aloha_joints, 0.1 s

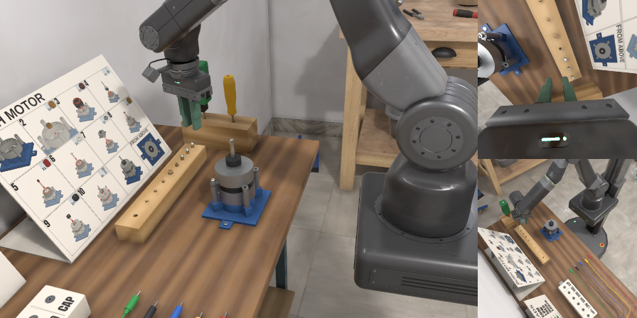R joints 11 42 83 1 56 103, 557 -158 134, 0 1 -100, 92 -40 -1, 20. Torso joints 488. Camera 178 674 579, 27 -81 -52, -96 -27 -7
[0.185, 0.727, 1.441, 0.009, 0.978, 1.790, 0.18, 0.488]

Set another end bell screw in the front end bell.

[0.240, 0.813, 1.368, 0.000, 0.959, 1.631, 0.18, 0.488]
